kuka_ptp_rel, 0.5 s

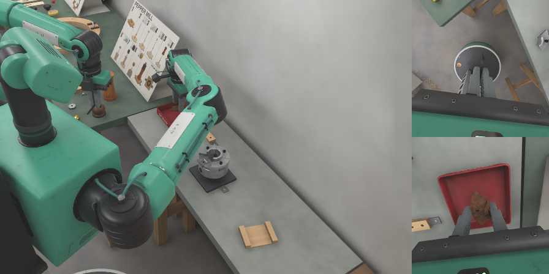R joints 96 -10 -108 48 -72 79 -104, 684 133 938, -1 2 -100, 35 94 1, 34. L joints 132 54 -111 138 -64 83 103, 363 213 1087, -1 0 -100, 44 -90 -1, 4. Torso joints 615. Base. Camera -237 -661 1855, 61 43 -66, 61 -79 5

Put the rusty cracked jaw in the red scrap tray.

R: PTP_REL {A1 -2.63, A2 -0.56, A3 -1.02, A4 -1.01, A5 -1.25, A6 -1.96, A7 -0.25}
R: GRIP(0.5)
L: GRIP(0.0)
